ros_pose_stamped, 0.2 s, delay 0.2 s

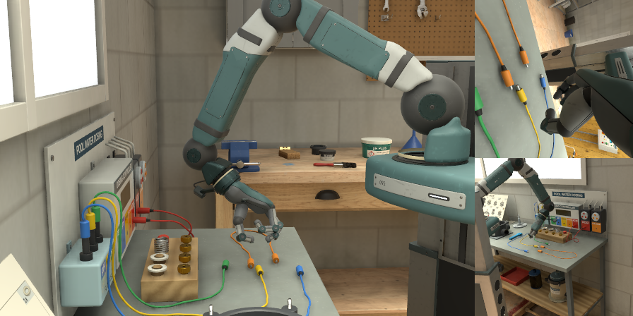R 286 -244 76, 15 49 -86, -97 26 -2, 13, tips 17 27 106, 18 67 108, 6 44 74. Base. Camera 929 741 463, -50 -85 -17, -86 51 0
pose: {position: {x: 0.2864, y: -0.2439, z: 0.0763}, orientation: {x: -0.591, y: 0.763, z: 0.152, w: 0.215}}
gripper: {position: 0.0134}
thumb: {thumb_x: 0.0173, thumb_y: 0.0270, thumb_z: 0.1064}
index: {index_x: 0.0177, index_y: 0.0670, index_z: 0.1081}
middle: {middle_x: 0.0058, middle_y: 0.0439, middle_z: 0.0744}
base: {forward: 0.0000, left: 0.0000, turn_left: 0.000}

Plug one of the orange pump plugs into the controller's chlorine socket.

pose: {position: {x: 0.2837, y: -0.2343, z: 0.0708}, orientation: {x: -0.587, y: 0.767, z: 0.155, w: 0.207}}
gripper: {position: 0.0135}
thumb: {thumb_x: 0.0173, thumb_y: 0.0271, thumb_z: 0.1064}
index: {index_x: 0.0176, index_y: 0.0669, index_z: 0.1081}
middle: {middle_x: 0.0058, middle_y: 0.0440, middle_z: 0.0745}
base: {forward: 0.0003, left: 0.0000, turn_left: 0.001}
